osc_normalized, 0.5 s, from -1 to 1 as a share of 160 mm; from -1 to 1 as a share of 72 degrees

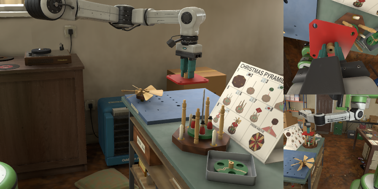R 859 84 245, 0 0 -100, 71 -71 0, 25. Base. Camera 752 -1243 571, -5 95 -30, 100 6 1

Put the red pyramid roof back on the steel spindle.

[0.296, -0.595, 0.084, 0.001, 0.002, 0.019, 0.59, 0.000, 0.000, 0.000]
